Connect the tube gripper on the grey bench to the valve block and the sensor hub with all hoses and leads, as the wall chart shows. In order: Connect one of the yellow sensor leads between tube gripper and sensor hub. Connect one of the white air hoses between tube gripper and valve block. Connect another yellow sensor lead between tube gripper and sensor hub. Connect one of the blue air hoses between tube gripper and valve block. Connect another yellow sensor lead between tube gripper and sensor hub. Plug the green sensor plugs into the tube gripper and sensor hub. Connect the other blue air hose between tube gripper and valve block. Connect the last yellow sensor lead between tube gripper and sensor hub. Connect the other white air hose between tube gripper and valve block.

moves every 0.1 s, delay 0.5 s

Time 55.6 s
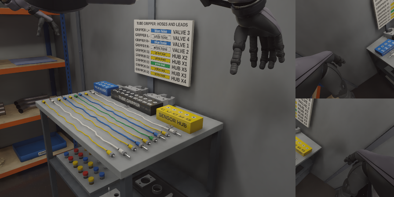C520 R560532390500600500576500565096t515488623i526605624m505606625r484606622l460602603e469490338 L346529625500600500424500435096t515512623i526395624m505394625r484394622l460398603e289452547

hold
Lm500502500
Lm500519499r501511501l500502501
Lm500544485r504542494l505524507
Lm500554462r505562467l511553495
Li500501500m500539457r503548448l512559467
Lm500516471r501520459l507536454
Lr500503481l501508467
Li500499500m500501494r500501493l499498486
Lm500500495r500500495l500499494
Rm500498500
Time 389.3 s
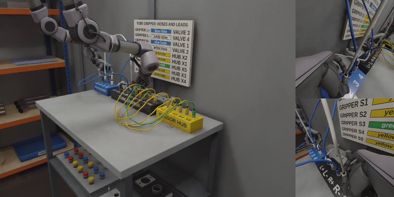C520 R479591549440579513535512593002t513533608i522556611m505545563r488543556l472540551e439517480 L436591598504569428403486481002t514467609i522445611m505455562r488457556l472460551e365515577

hold
hold
hold
hold
hold
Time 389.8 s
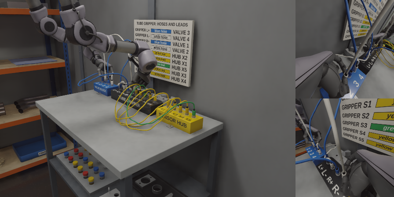C520 R479591549444582512536510593002t513533608i522556610m505545565r488542558l472539552e437518479 L436591598504569428403487481002t514467609i522445611m505455562r488457556l472460551e365515577

hold
R500501500t501508497i499492496m500499501r500500501l500500501 L500502500t503483492i499515490m500500502r500500501l500500501
R500503500t502513494i499488493m500499500 L500504500t505474485i498523482
R500505500t503515493i499486491m500500499r500500499l500500499 L500505500t506469480i498527476m500500501
R500506499t503517492i499485490m500501498l500501498 L500507499r500500499
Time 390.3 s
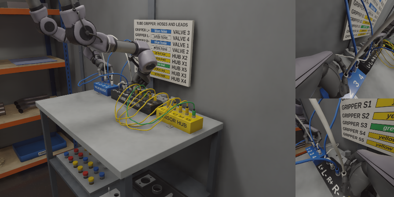C520 R479591549444582513536510593002t514533608i522556610m505545566r488542558l472539552e437518479 L436591598504569428403487481002t514467609i522445611m505455562r488457556l472460551e365515577

R500507499t504520490i499482488m500501498r500501498 L499508499t507469480m500500499l500500499
R499508499t505523488i499480486 L500507499i498527475
R499507499t506525485i498477483m500500499r500501499 L500507499
R499506499t507527483i498475480m500500499 L500508498
R498508499t507530480i498473477 L499509498
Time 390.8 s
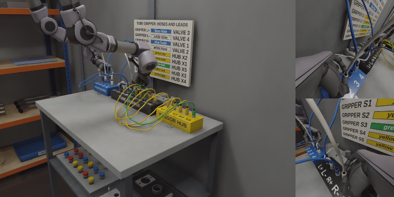C520 R479592549444582513536510593002t514533608i522556610m505544566r488542558l472539553e437518480 L436591598504569428403487481002t514466608i522445611m505455564r488457557l472460552e365515577

R498509498 L499510497
R497511498t507530481 L499511497
R497512498i498473477 L498511497500501500500
R496512498 L498510496
R496510498 L499509496
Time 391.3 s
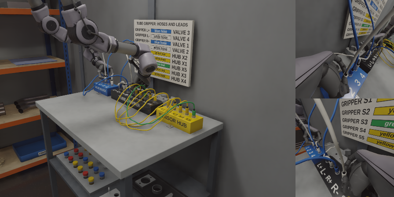C520 R479594549444582513536510593002t513533608i522555610m505545563r488543556l472540551e438517480 L436593598505569428403487481002t514466608i522445610m505455563r488457556l472460551e367514578

R496510498 L499510496
R496510498 L498510496
R496510497 L498509496
hold
hold
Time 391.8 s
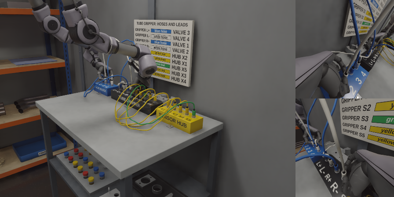C520 R479596549444582513536510593002t512534608i522555610m505545563r488543556l472540551e439517481 L436596598504570429403487481002t515466608i522445610m505455563r488457556l472460551e368513579

hold
R496508498t507529482i498474479 L498506496t505470482i498526478
R497506498t506526485i498477482r500500499 L498504497t503474486i498523482
R497504498t506523488i498479485 L499501497t503476488i498521484
R498502498t506522489i499480486 L499499498t503478489i499520485
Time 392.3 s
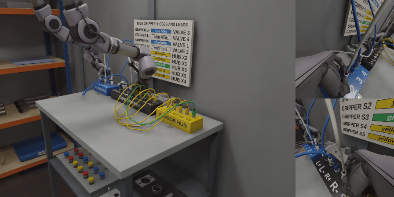C520 R479597549444582513536510593002t513533608i522555610m505545563r488543556l472540551e440517481 L436597598505570429403487481002t516467608i522445610m505455563r488457556l472460551e369512580

R498500499t505520489i498481487 L500497499t503479489i499519486
R499499499t505519490i498482488 L501496500t503480490i498518487
R499499500 L502496500t504481491
R499499500t505518491 Lt504482491
Li499518487
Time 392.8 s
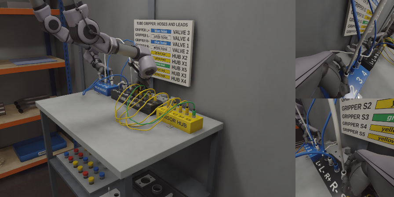C520 R479597549444582513536510593002t513533608i522555610m505545563r488543555l472540551e440517481 L436597598504570429403487481002t516467608i522445611m505455563r488457556l472460551e369513580

Ri499483488
Li499517488
hold
hold
hold
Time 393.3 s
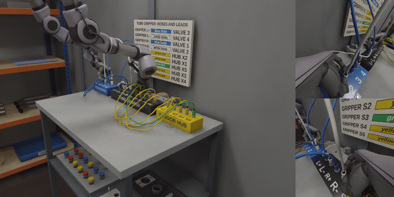C520 R479597548444582512536510593001t512534609i522556611m505545563r488543555l472540551e439517481 L436596598504570429403486481001t513466609i522444611m505455563r488457556l472460551e368513579

hold
hold
hold
hold
hold
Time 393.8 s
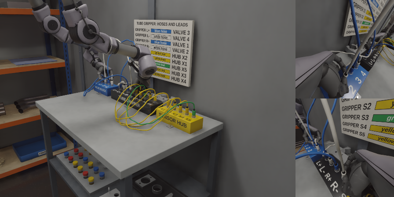C520 R479597548444582512536510593001t512534609i522556611m505545563r488543555l472540551e439517481 L436596598504570428403486481001t513466609i522444611m505455563r488457556l472460551e368513579

hold
Rt506517491i499483489 Lt505483491
hold
hold
hold
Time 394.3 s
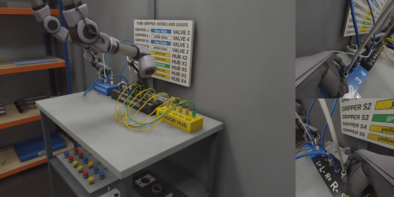C520 R479597548444582512536510593001t512534609i522556611m505545563r488543555l472540551e439517481 L436596598504570428403486481001t513466609i522444611m505455563r488457556l472460551e368513579

hold
hold
hold
hold
hold
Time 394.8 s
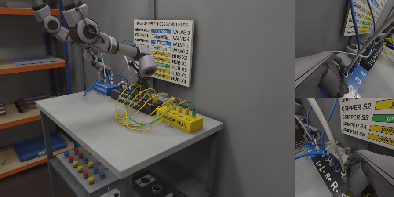C520 R479597548444582512536510593001t512534609i522556611m505545563r488543555l472540551e440517481 L436596598504570428403486481001t513466609i522444611m505455563r488457556l472460551e368513579

hold
hold
hold
L500500500500500500500
hold
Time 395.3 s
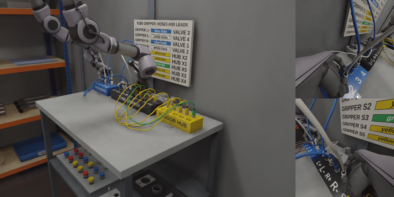C520 R479597548444582513536510593001t512534609i522556611m505545563r488543555l472540551e440517481 L436596598504570428403486481001t513466609i522444611m505455563r488457556l472460551e368513579

hold
hold
hold
Rt505513493i499487491m500500501r500499502l500500501 Lt504487494i499512491m500500501r500500501l500500501
Rt504503497i500499496m500499506r500498506l500499504 Lt503497498i500501496m500501505r500501505l500501504
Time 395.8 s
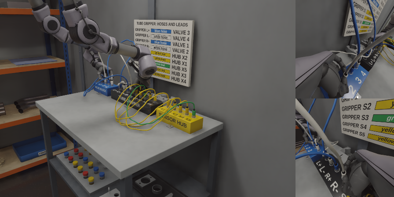C520 R479597548444582513536510593001t512534609i522556611m505545563r488543555l472540551e440517481 L436596598504570429403486481001t513466609i522444611m505455563r488457556l472460551e368513579

Rt503494500i501509498m500499510r500499507l501498506 Lt503506500i501491498m500501510r500503507l501503506
Rt503491501i501511499r500498508l500499505 Lt502509501i501489499r500501505l501502506
Rt502491502i501510501m500500505r500499505l500499504 Lt500508501i501490500m500500506r500501505l500501505
Rt501496500i501504501r500499503 Lt499505499i500496500r500500504
Rt500500499 Lt499502499
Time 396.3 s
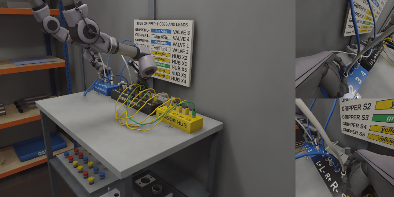C520 R479597548444582512536510593001t512534609i522556611m505545564r488542557l472540552e439517481 L436596598504570429403486481001t513466609i522444611m505455564r488457557l472460552e368513579

R501499500i500499500 L500500500i500501500r500500501
R505489499 L500489504499501499500t498500500
R510477497 L500476509t498499500
R512469495 L498468514499500499500
R513466494 L495465515500499499500
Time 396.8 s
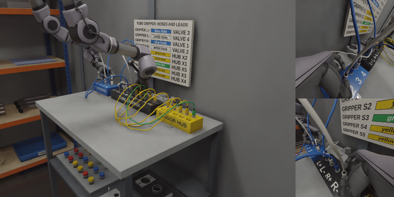C520 R479597549444582513536510593016t516525609i523567610m505544574r489540566l473538559e439517481 L436596598504570429403486481016t517476608i523432609m505456574r489460566l473462560e368513579

R514463487500502502500 L488463516501498500500t500498500
R513461478499504503500 L480461516503497501500t501498500
R512459471499504503500 L473459516504495502500
R511459468500505503500t500499500i500502500 L469459515505494502500t500502500i500498500
R505463465499507500500t500495500i501505500 L465464510508493502500t500506500i500495500
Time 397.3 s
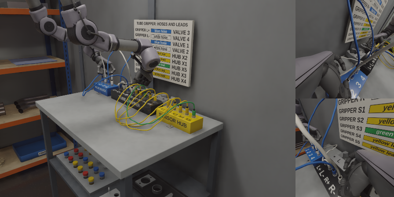C520 R483586547444582513536510593014t516526609i523566610m505544574r489540566l473538559e439518478 L435585603505570428403487481016t515475608i523433609m505456575r489460566l473462560e363515578

R497469461497508497500t500491501i501508500 L461470503511492503500t500509500i501492500
R486481462496509493500t500490501i501510501 L460481492512491503500t500510502i501490502
R479491465495509489500 L463491484514491503500
R474499468494509487500 L464499479515491504500t500503501i500497501
R472503471494509486500 L466502476515491504500
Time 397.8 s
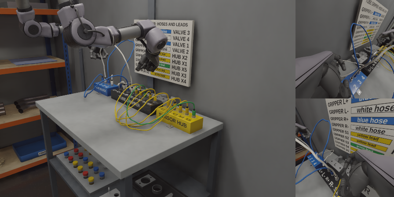C520 R490564533443581516543512589015t516526609i523568610m505544574r489540566l473538559e441518461 L423564612509576436405487471016t515475608i523432609m505456575r489460566l473462560e343517577

R471504471493509485500 L466504475516491504500
R471505471493508485500 L467505476516491504500
R472506471493508484500 L468505476516491505500
R472506471493509485500 L467506476516492505500
R480504480495506490500 L477504484511494503500
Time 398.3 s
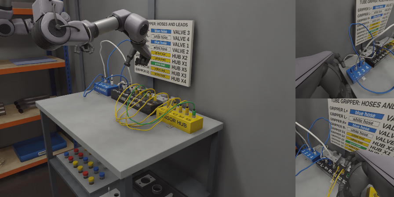C520 R481557514463591517560510579031t516515610i524578611m505544574r489540566l473538559e426516436 L402557606512591460413491452031t515486610i524422611m505456575r489460566l473462560e315515565

R492502492 L491502494
L500500500
R500501500 L500500499500500501500
hold
R500500500500500499500
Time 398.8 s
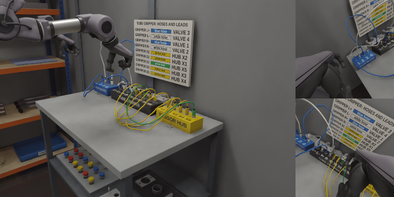C520 R467560499490599509573501568032t516515610i524579611m505544574r489540566l473538559e390510432 L385560594509599489422500438031t515486610i524422611m505456575r489460566l473462560e305509530

hold
hold
hold
B494500500
B480500500
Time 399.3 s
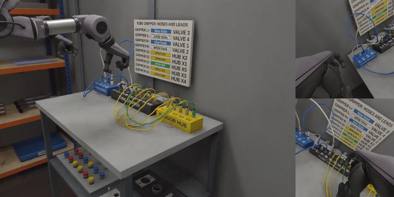C520 R466560498492599508574500568032t516515610i524579611m505544574r489540566l473538559e385508433 L384560594508599491423501437031t515486610i524422611m505456575r489460566l473462560e306507524

L498501499 B465500500
B453500500
B446499500
B446499500
B451500500
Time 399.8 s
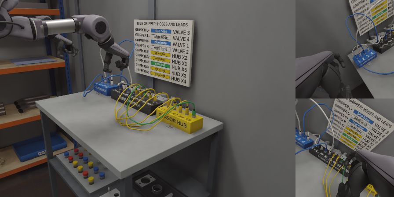C520 R465560497493599508574499568032t516515610i524579611m505544574r489540566l473538559e384508433 L383560593508599491423501437031t515486610i524422611m505456575r489460566l473462560e305507524

B461500500
B474500500
B490500500
hold
hold
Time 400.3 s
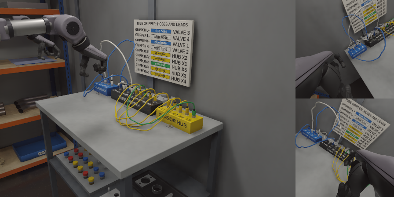C520 R444560479493599508574500568032t516515610i524579611m505544574r489540566l473538559e365508416 L362560575508599491423501437031t515486610i524422611m505456575r489460566l473462560e286507507

hold
hold
hold
hold
hold
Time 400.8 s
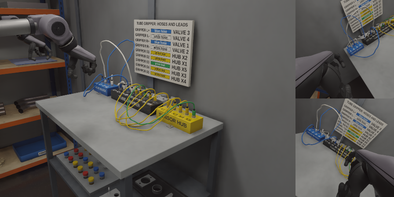C520 R438560473493599508574499568032t516515610i524579611m505544574r489540566l473538559e356508408 L355560569508599491423501437031t515486610i524422611m505456575r489460566l473462560e277507499

hold
hold
hold
hold
hold
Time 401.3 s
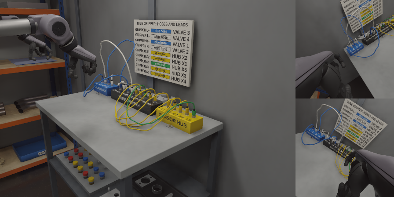C520 R438560473493599508574499568032t516515610i524579611m505544574r489540566l473538559e356508409 L355560569508599491423501437031t515486610i524422611m505456575r489460566l473462560e277507500

hold
hold
hold
hold
hold
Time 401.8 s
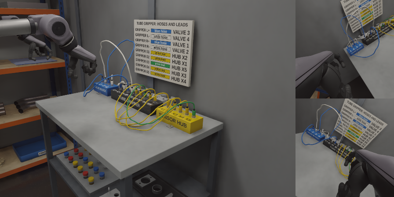C520 R438560473493599508574499568032t516515610i524579611m505544574r489540566l473538559e356508409 L355560569508599491423501437031t515486610i524422611m505456575r489460566l473462560e277507500

done
